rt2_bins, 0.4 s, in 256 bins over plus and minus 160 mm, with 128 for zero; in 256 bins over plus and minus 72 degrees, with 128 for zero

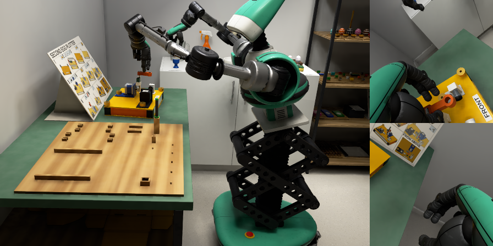R 462 -259 1053, 0 0 -100, 99 -11 0, 26, tips 15 26 124, 23 67 126, 6 67 125, -10 41 66, -22 39 60. L 580 -2 1023, -2 -1 -100, 10 100 -1, 22, tips 15 -29 124, 24 -66 126, 6 -65 125, -10 -41 65, -21 -39 59. Base. Camera 447 1470 1378, -3 -92 -38, -100 2 3

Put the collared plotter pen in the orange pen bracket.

0 128 128 128 128 128 145 186 128 128 128 128 128 128 128 128 128 128 128 128 128 128 128 118 174 146 128 128 152 198 128 128 128 128 129 127 128 128 128 128 128 129 128 128 128 128 128 128
